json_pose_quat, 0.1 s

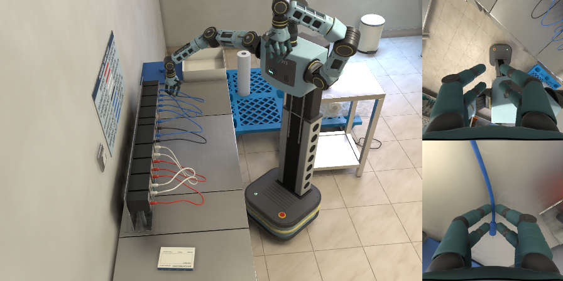R 346 -666 915, 0 0 -100, 98 20 0, 3, tips 19 -8 132, 19 11 132, -19 13 130, -19 -12 131. L 319 153 1500, 0 0 -100, 0 -100 0, 22, tips 19 19 131, 19 -19 131, -19 -19 131, -19 19 132. Base. Camera 1409 1104 2325, -45 -60 -67, -77 64 -6
{"right": {"position": [0.346, -0.666, 0.915], "rotation": [0.001, 0.632, 0.775, -0.002], "gripper": 0.003, "thumb": [0.019, -0.008, 0.132], "index": [0.019, 0.011, 0.132], "middle": [-0.019, 0.013, 0.130], "ring": [-0.019, -0.012, 0.131]}, "left": {"position": [0.319, 0.153, 1.500], "rotation": [0.001, -1.000, -0.001, 0.002], "gripper": 0.022, "thumb": [0.019, 0.019, 0.131], "index": [0.019, -0.019, 0.131], "middle": [-0.019, -0.019, 0.131], "ring": [-0.019, 0.019, 0.132]}, "base": [0.000, 0.000, 0.000]}

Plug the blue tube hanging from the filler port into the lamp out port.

{"right": {"position": [0.314, -0.640, 0.980], "rotation": [0.000, 0.601, 0.799, -0.001], "gripper": 0.000, "thumb": [0.019, 0.006, 0.125], "index": [0.019, -0.012, 0.120], "middle": [-0.019, -0.006, 0.122], "ring": [-0.019, 0.007, 0.121]}, "left": {"position": [0.316, 0.155, 1.500], "rotation": [-0.001, -1.000, -0.001, 0.001], "thumb": [0.019, 0.019, 0.132]}}
